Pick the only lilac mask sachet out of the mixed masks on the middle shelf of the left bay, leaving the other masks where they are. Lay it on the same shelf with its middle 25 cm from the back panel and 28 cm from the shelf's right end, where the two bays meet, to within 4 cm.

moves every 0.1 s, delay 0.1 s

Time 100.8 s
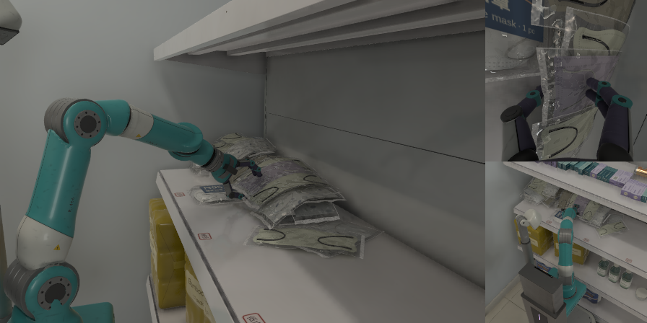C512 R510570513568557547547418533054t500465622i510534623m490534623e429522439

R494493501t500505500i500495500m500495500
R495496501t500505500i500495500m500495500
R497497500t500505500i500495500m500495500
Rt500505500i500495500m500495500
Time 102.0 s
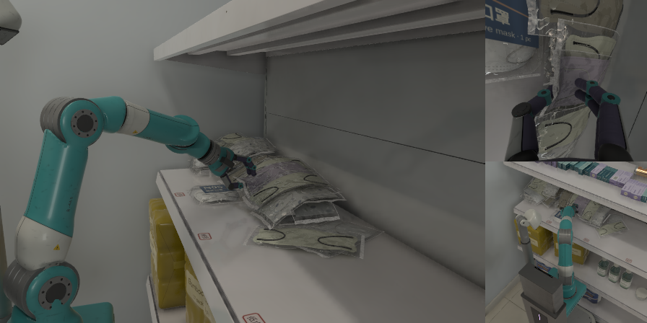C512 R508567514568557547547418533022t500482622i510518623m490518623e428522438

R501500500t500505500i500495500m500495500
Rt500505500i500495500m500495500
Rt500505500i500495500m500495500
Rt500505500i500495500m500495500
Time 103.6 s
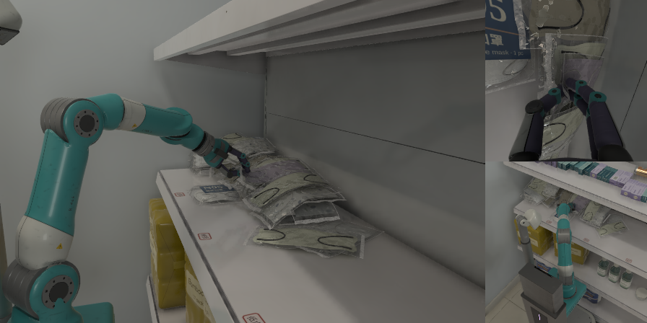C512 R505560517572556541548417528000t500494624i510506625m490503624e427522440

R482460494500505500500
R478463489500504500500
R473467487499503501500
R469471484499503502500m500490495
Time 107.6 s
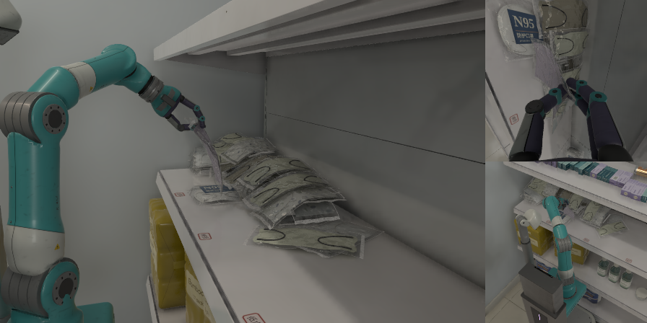C512 R478530502573562530557421523000t500495623i510507625m490505625e416519427

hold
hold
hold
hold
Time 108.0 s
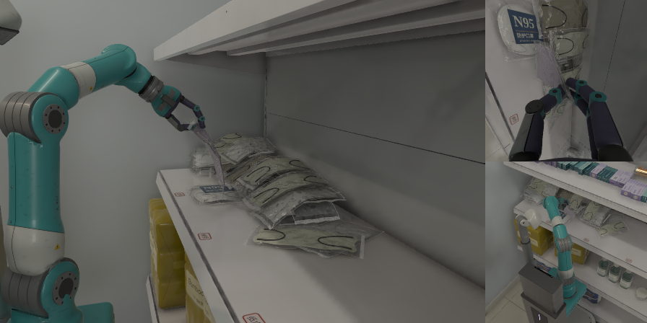C512 R478530502573562530557421523000t500495623i510507625m490504624e416519427

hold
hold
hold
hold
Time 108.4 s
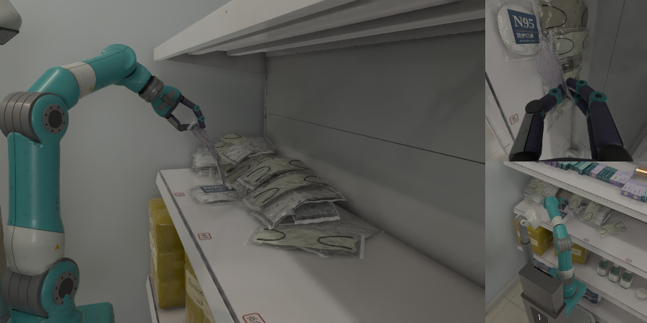C512 R478530502573562530557421523000t500495623i510507625m490504624e416519427

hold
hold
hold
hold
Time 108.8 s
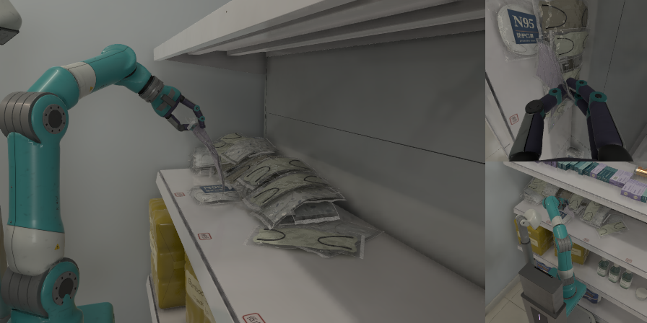C512 R478530502573562530557421523000t500495623i510507625m490504624e416519427

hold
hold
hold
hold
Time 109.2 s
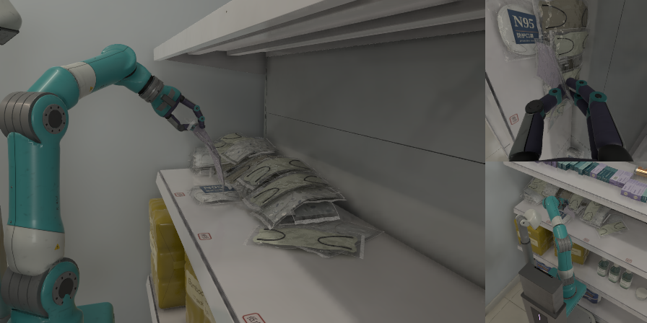C512 R478530502573562530557421523000t500495623i510507625m490503624e416519427

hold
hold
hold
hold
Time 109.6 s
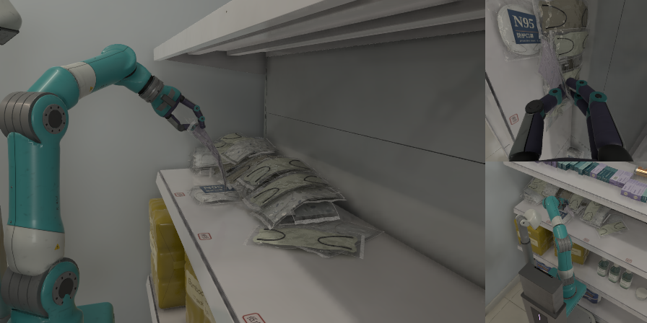C512 R478530502573562530557421523000t500496623i510507625m490504624e416519427

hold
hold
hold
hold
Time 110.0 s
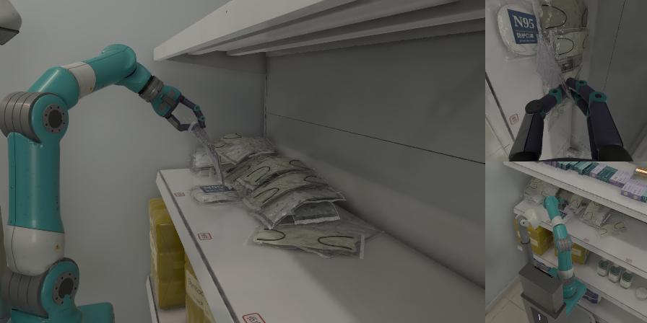C512 R478530502573562530557421523000t500495623i510507626m490504624e416519427

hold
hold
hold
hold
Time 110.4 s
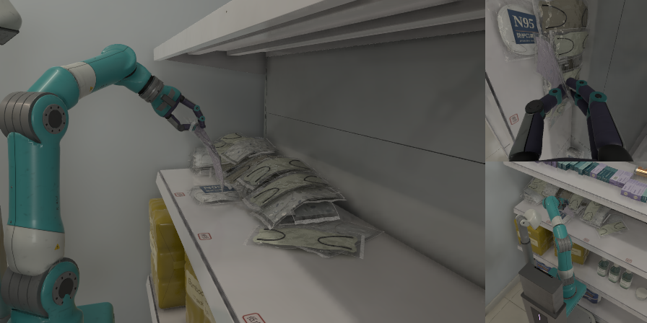C512 R478530502573562530557421523000t500495623i510507625m490504624e416519427

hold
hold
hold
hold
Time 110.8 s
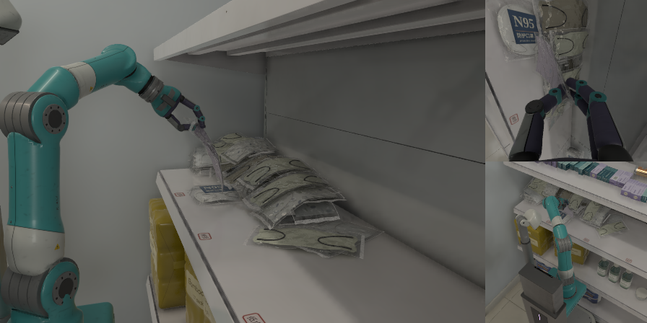C512 R478530502573562530557421523000t500495623i510507625m490504624e416519427

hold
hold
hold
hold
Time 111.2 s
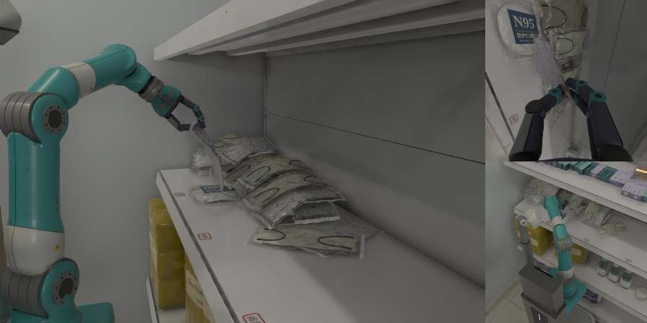C512 R478530502573562530557421523000t500495624i510506625m490504624e416519427

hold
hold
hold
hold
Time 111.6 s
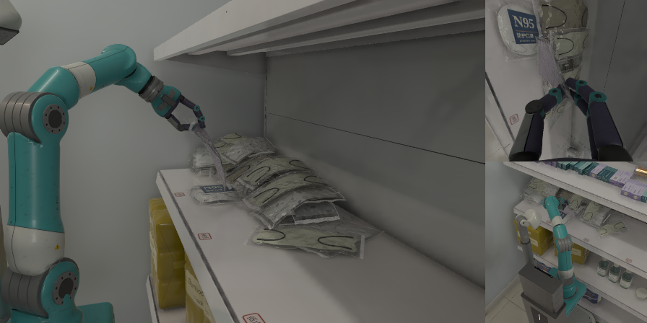C512 R478530502573562530557421523000t500495623i510506625m490504624e416519427

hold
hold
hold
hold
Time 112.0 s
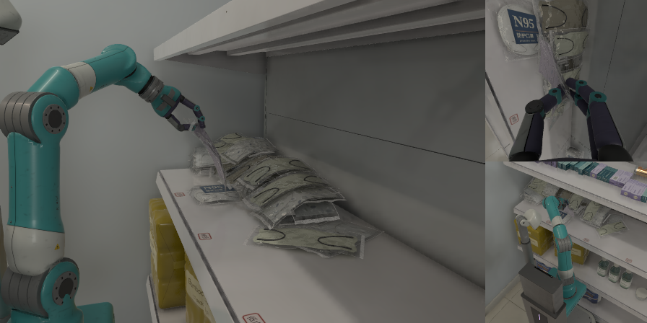C512 R478530502573562530557421523000t500495623i510506625m490504624e416519427

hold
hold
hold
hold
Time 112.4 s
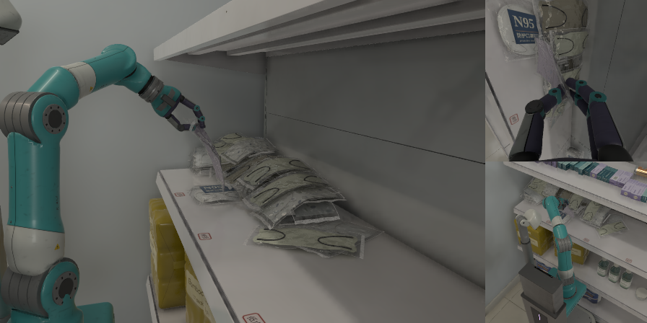C512 R478530502573562530557421523000t500495624i510506625m490504624e416519427

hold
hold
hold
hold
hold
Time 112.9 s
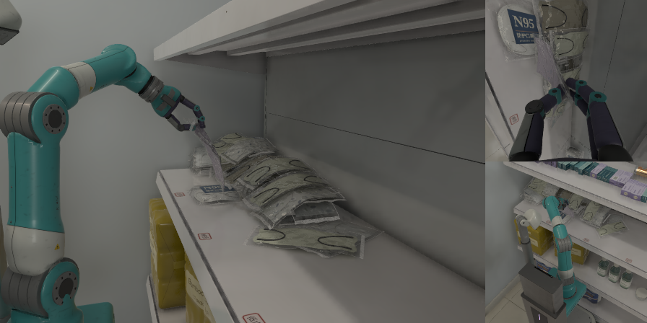C512 R478530502573562530557421523000t500495624i510506625m490504624e416519427

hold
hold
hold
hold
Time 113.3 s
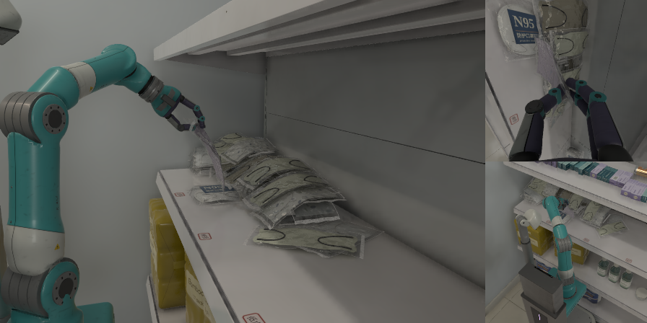C512 R478530502573562530557421523000t500495624i510506625m490504624e416519427

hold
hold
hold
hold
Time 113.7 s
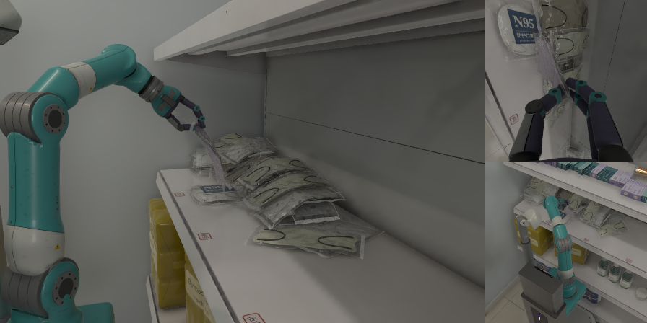C512 R478530502573562530557421523000t500495624i510506625m490504624e416519427

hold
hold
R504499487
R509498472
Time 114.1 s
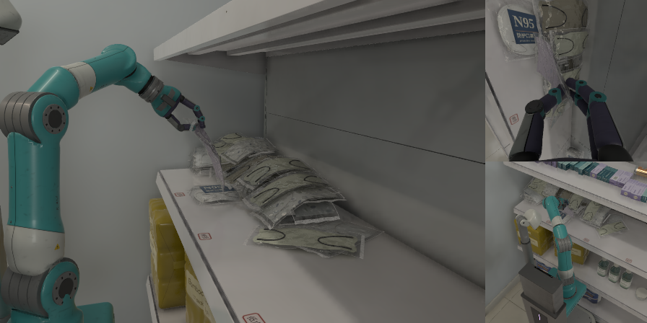C512 R478530502573562530557421523000t500495624i510506625m490504624e416519427

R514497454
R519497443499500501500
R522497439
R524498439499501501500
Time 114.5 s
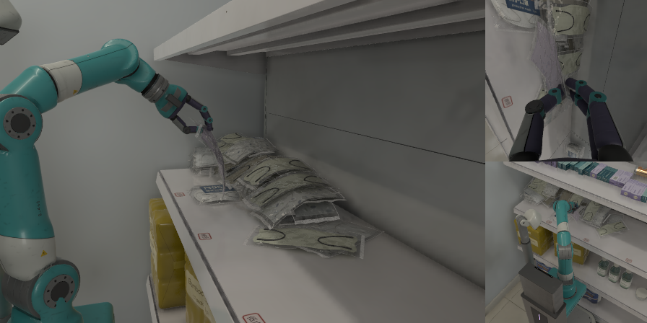C512 R485529481572562531558422524000t500494624i510506625m490504624e410520416

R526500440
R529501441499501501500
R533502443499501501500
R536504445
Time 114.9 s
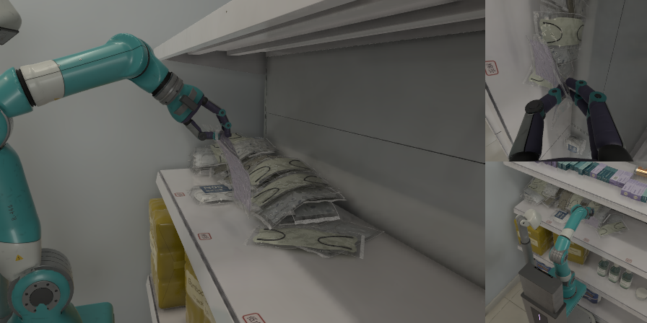C512 R496529455571563530559423524000t500494624i510506625m490504624e400521416

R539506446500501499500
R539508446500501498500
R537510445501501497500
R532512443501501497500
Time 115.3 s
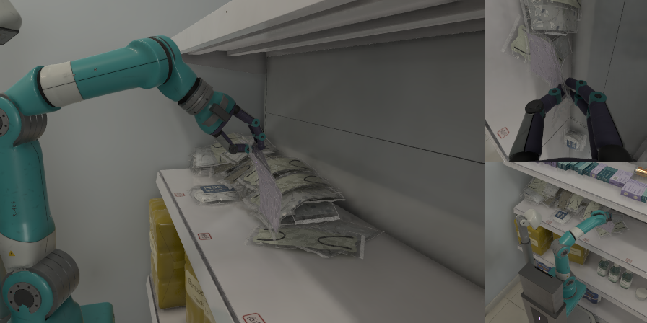C512 R513532432572562530558422523000t500495624i510506625m490504624e408519423

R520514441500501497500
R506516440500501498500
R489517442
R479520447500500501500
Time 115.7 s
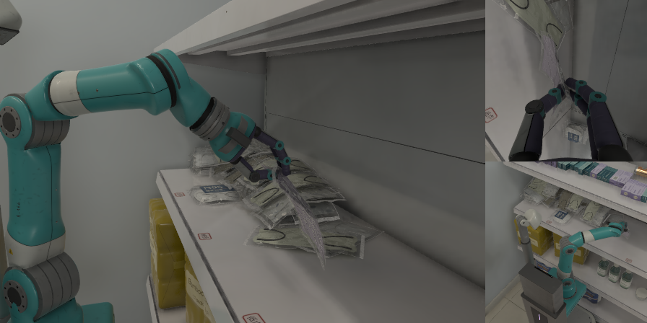C512 R519538406575559530555420522000t500495624i510506625m490504624e420519420

R479526454499500502500
R485533460499501503500
R498539469499501503500
R511540479499500502500
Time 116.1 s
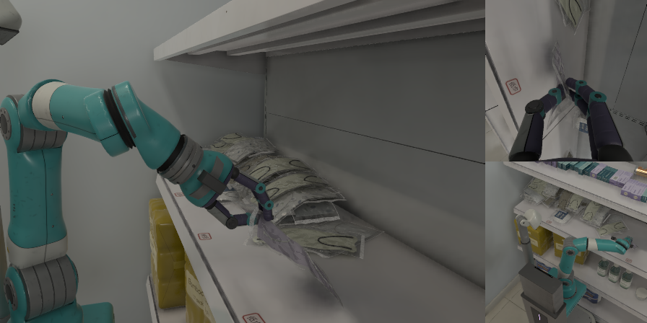C512 R511550386574561529557421522000t500494624i510506625m490504624e421520416

R518539489499500502500
R520537496499500502500
R520533502
R520529504499500501500
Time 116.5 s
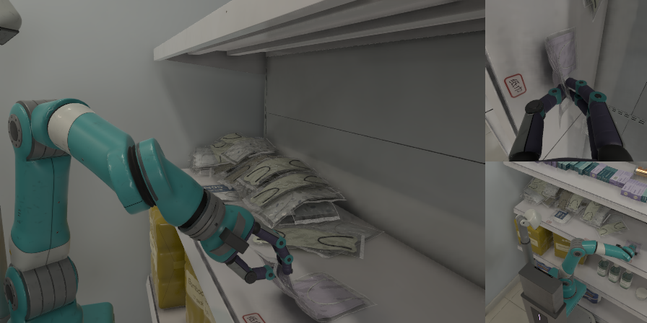C512 R519567382572563529559423523000t500494624i510506625m490504624e429522410

R516521504
R510514503
R505507502
R502502501
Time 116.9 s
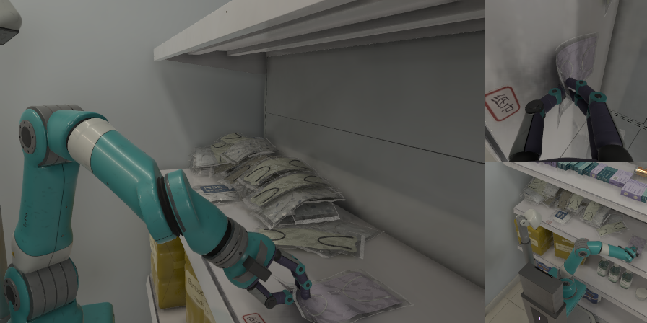C512 R525575384571564529559423524000t500494624i510506625m490504624e434523407

R500500500
hold
hold
R499497499t500507496i500494496m500496497
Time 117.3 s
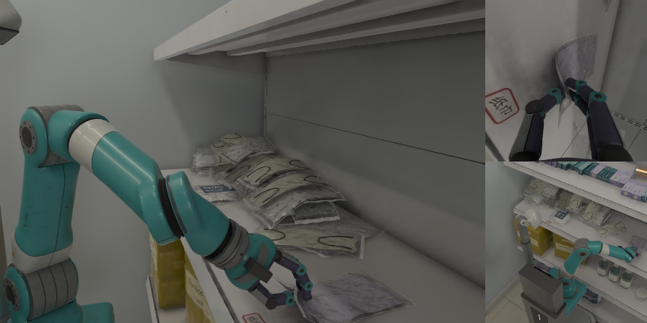C512 R525576384571564528559423524000t500494624i510506625m490504624e434523407

R496494499t500490499i500510499m500512500
R491493497500500501500t500479499i500521499m500521500
R484495494499500502500t500474499i500521499m500526499
R476497490499500503500t500479499i500520499m500521499
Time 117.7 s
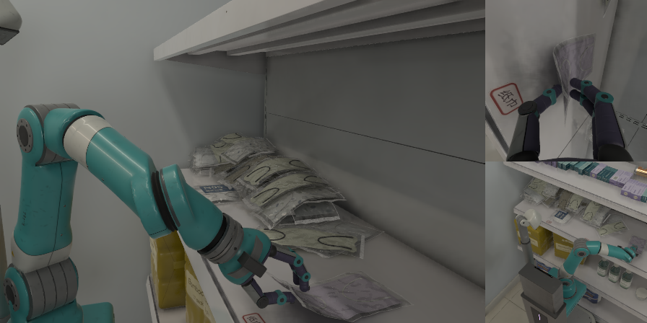C512 R522573383571565528560424524019t500483623i510516624m490515624e433523408

R469497487499500504500
R464493486498500505500
R463487485497500506500m500502500
R468482487498500507500
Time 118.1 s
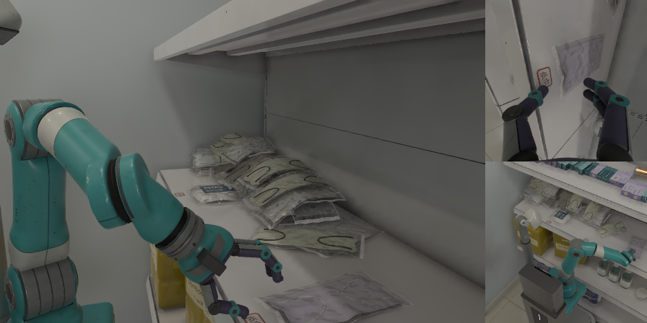C512 R508571377567569526564428526050t500467622i510531623m490532623e427521410

R476481490498500506500
R486487494
R495494498
hold
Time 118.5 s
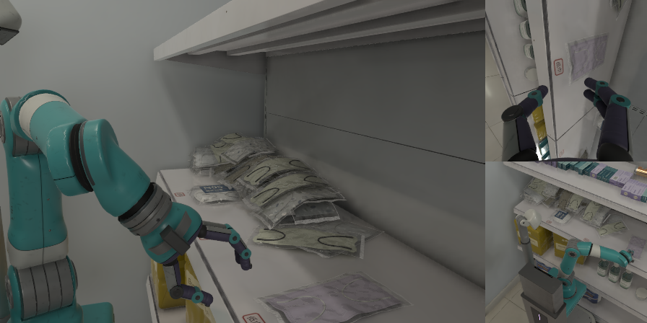C512 R499565373563574524569433527051t500467622i510532623m490532623e423521412

hold
hold
hold
hold
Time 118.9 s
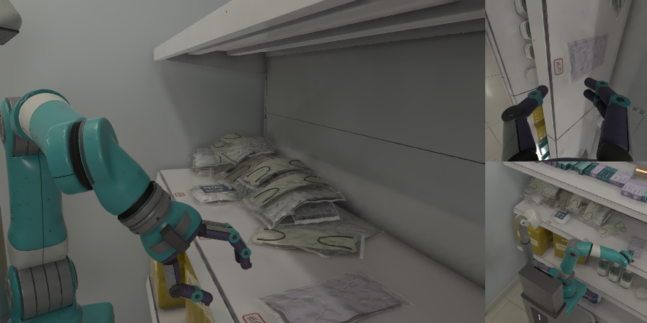C512 R499564373562574525569433527051t500467622i510532623m490532623e423521412

hold
hold
hold
hold
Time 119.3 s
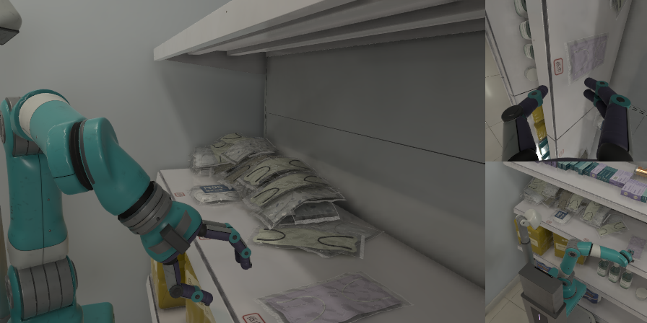C512 R499564373562574525569433527051t500467622i510532623m490532623e423521412

done
